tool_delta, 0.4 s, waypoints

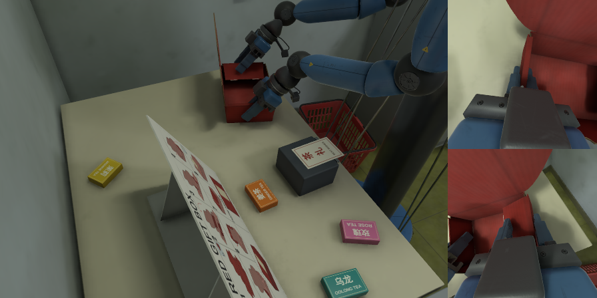R 56 665 1047, -64 75 -16, -5 17 98, 48. L 72 706 836, -64 77 -4, -7 0 100, 13. Base. Camera 1537, 0 72 70, 100 0 0

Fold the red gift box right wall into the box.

R487509516498499498493 L498501504499501500491
